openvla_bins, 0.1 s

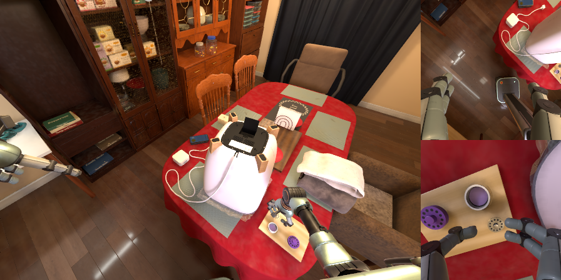R 348 397 840, 0 70 71, -54 -60 59, 42, tips 0 -30 129, 12 29 131, -12 29 131. L -407 82 394, 4 50 87, 100 -6 -1, 126, tips 0 75 145, 12 -74 147, -12 -74 147. Base. Camera 929, 0 -70 -71

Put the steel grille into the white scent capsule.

130 130 134 128 128 128 84 128 128 128 128 128 128 128 128 128 128 128 128 128 128 128 255 128 128 128 128 128 128 128 128 128 128 128 128
